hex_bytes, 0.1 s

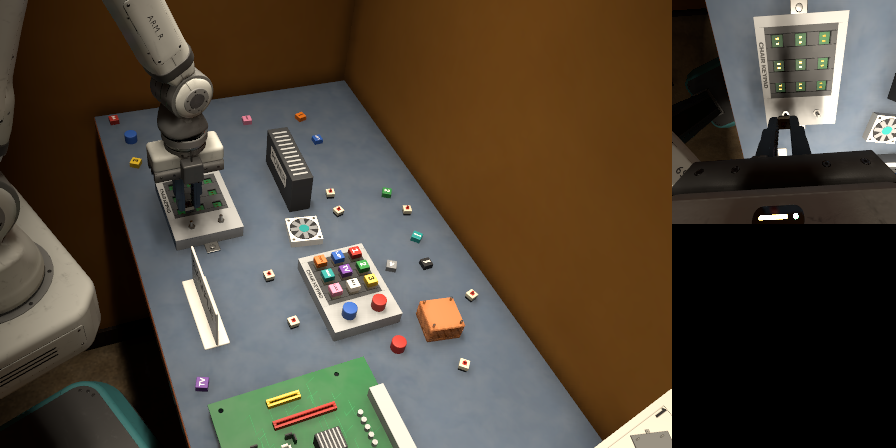R -156 796 807, 0 100 -1, 91 0 43, 14. Camera 880, 8 71 70, 99 -12 0

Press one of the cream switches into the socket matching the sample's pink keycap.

8747F484E7FF802810FFF
